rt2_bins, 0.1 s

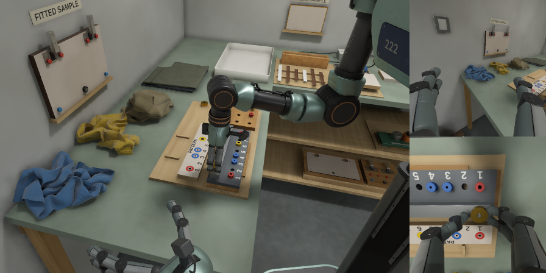R 408 -224 74, 0 -1 -100, 30 95 -1, 33, tips 0 -26 146, 12 25 146, -12 25 146. L 593 103 229, 63 -77 -7, -77 -63 -5, 126, tips 0 75 145, 12 -74 147, -12 -74 147. Base. Camera 525 388 635, -10 -79 -60, -99 11 3

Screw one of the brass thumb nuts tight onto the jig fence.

0 128 128 128 128 128 171 187 128 128 128 128 128 128 128 128 128 128 128 128 128 128 128 0 128 128 128 128 128 128 128 128 128 128 128 128
